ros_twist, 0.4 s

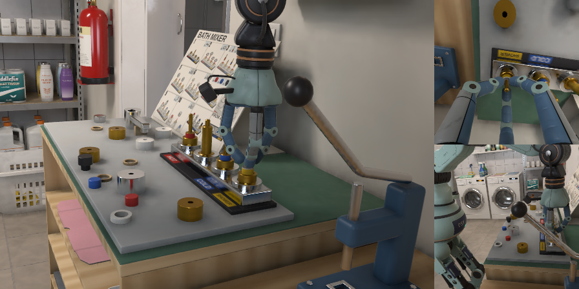R 603 -258 93, 1 0 -100, 33 94 0, 12, tips 0 -14 146, 12 7 147, -12 7 147. Base. Camera 239 -889 325, 42 86 -28, 91 -42 5

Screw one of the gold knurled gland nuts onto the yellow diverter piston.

twist: {linear: {x: 0.000, y: 0.000, z: 0.065}, angular: {x: 0.00, y: 0.00, z: 0.00}}
gripper: {position: 0.013}
thumb: {thumb_x: 0.000, thumb_y: 0.000, thumb_z: 0.000}
index: {index_x: 0.000, index_y: 0.000, index_z: 0.000}
middle: {middle_x: 0.000, middle_y: 0.000, middle_z: 0.000}
cmd_vel: {linear: {x: 0.000, y: 0.000}, angular: {z: 0.000}}
